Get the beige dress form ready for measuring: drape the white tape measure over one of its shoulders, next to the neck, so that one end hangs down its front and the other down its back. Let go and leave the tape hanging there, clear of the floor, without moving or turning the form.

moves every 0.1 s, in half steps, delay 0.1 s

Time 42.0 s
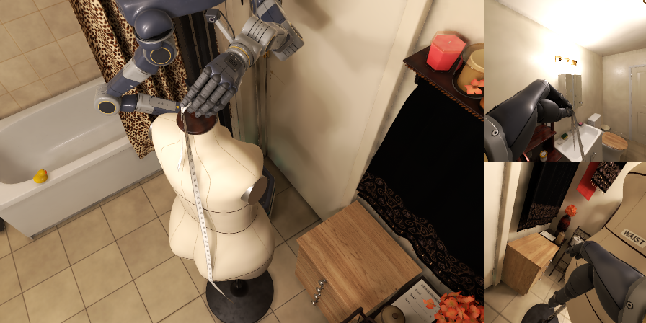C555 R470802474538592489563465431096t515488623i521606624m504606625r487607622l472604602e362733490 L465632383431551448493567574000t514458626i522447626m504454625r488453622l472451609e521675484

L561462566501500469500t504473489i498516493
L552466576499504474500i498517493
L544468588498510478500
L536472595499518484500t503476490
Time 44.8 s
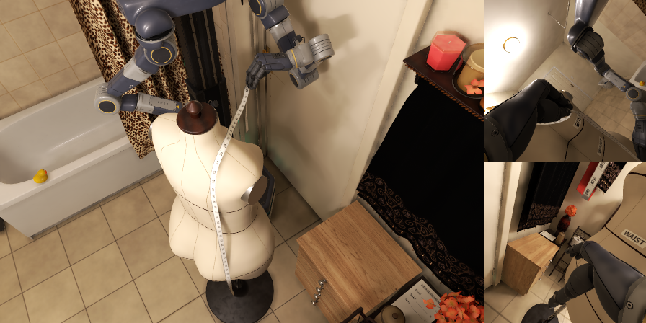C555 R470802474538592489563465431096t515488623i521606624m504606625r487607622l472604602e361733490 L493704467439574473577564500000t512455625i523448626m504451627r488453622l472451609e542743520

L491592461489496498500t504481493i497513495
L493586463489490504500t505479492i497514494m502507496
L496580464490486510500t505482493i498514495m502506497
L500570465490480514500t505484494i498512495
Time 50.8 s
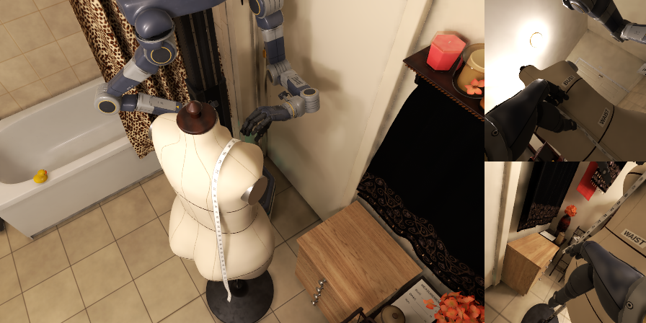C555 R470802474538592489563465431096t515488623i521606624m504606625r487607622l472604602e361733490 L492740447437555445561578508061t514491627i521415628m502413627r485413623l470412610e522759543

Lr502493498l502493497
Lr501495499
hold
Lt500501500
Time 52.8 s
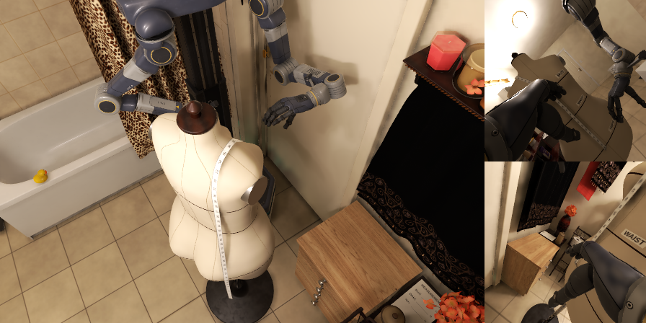C555 R470802474538592489563465431096t515488623i521606624m504606625r487607622l472604602e361733490 L514746463443575466573565522084t515502624i521404625m504404625r488403622l472403606e529757541

hold
L498498500
hold
hold
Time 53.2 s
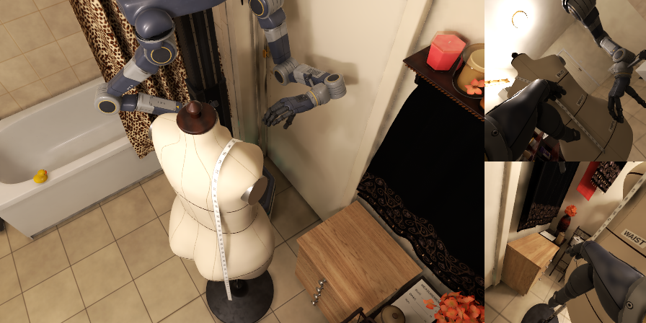C555 R470802474538592489563465431096t515488623i521606624m504606625r487607622l472604602e361733490 L513746463443575466573565522084t515502624i521404625m504404625r488403622l472403606e529757541

hold
hold
hold
hold
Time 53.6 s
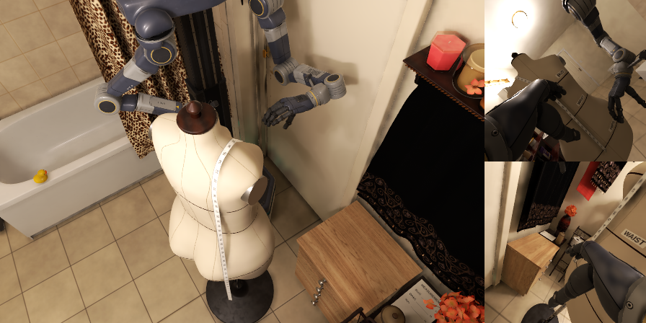C555 R470802474538592489563465431096t515488623i521606624m504606625r487607622l472604602e361733490 L513746463443575466573565522084t515502624i521404625m504404625r488403622l472403606e529757541

hold
hold
hold
hold
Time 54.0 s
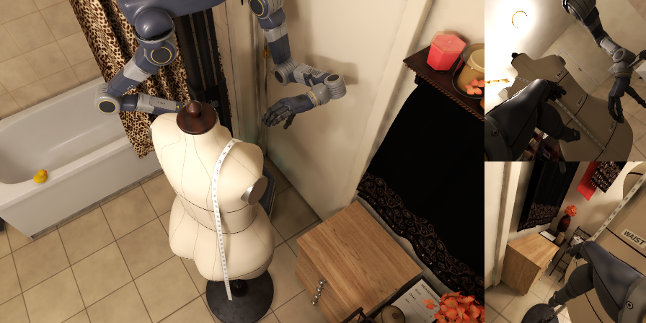C555 R470802474538592489563465431096t515488623i521606624m504606625r487607622l472604602e361733490 L513746463443575466573565522084t515502624i521404625m504404625r488403622l472403606e529757541

hold
hold
hold
hold
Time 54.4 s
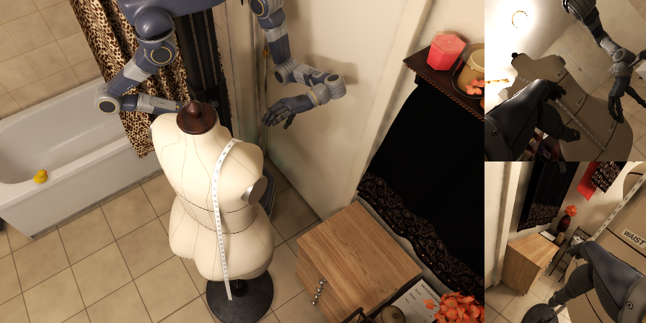C555 R470802474538592489563465431096t515488623i521606624m504606625r487607622l472604602e361733490 L513746463443575466573565522084t515502624i521404625m504404625r488403622l472403606e529757541

done
